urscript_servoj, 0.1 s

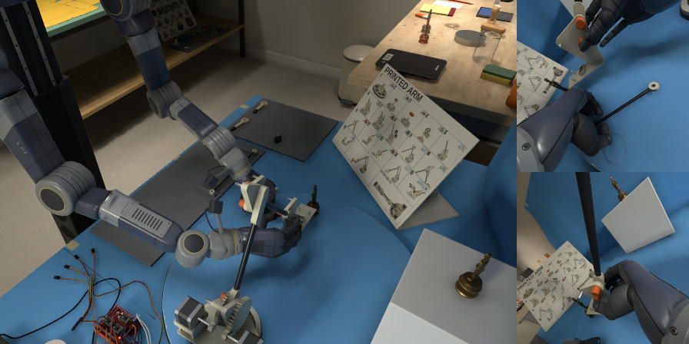R joints -1 33 -13 37 109 -40 -29, 643 30 118, 7 98 -19, 100 -7 1, 26, tips 15 25 125, 22 67 125, 4 66 125, -12 67 122, -27 69 109. L joints 5 16 -30 76 -12 -57 35, 533 93 9, 0 0 -100, -100 -8 0, 7, tips 17 -31 106, 18 -63 107, 6 -44 74, -10 -40 66, -22 -39 60. Torso joints 622. Base. Camera 901 -576 816, -37 67 -65, 88 48 -1
servoj([-0.0118, 0.5799, -0.2210, 0.6401, 1.9047, -0.6976, -0.5142]) # right
rq_move(185) # right
set_thumb([0.015, 0.025, 0.125]) # right
set_index([0.022, 0.067, 0.125]) # right
set_middle([0.004, 0.066, 0.125]) # right
set_ring([-0.012, 0.067, 0.122]) # right
set_little([-0.027, 0.069, 0.109]) # right
servoj([0.0861, 0.2746, -0.5288, 1.3230, -0.2159, -1.0019, 0.6095]) # left
rq_move(236) # left
set_thumb([0.017, -0.031, 0.106]) # left
set_index([0.018, -0.063, 0.107]) # left
set_middle([0.006, -0.044, 0.074]) # left
set_ring([-0.010, -0.040, 0.066]) # left
set_little([-0.022, -0.039, 0.060]) # left
set_torso([0.622])
set_base([0.000, 0.000, 0.0000])

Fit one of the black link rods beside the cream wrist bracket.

servoj([-0.0130, 0.5800, -0.2170, 0.6380, 1.9096, -0.7006, -0.5253]) # right
rq_move(226) # right
set_thumb([0.016, 0.052, 0.116]) # right
set_index([0.020, 0.041, 0.115]) # right
set_middle([0.004, 0.065, 0.125]) # right
servoj([0.0807, 0.2808, -0.5310, 1.3166, -0.2194, -1.0105, 0.6138]) # left
rq_move(237) # left
set_thumb([0.017, -0.031, 0.107]) # left
set_index([0.017, -0.063, 0.108]) # left
set_middle([0.006, -0.043, 0.075]) # left
set_ring([-0.010, -0.040, 0.067]) # left
set_little([-0.021, -0.039, 0.060]) # left
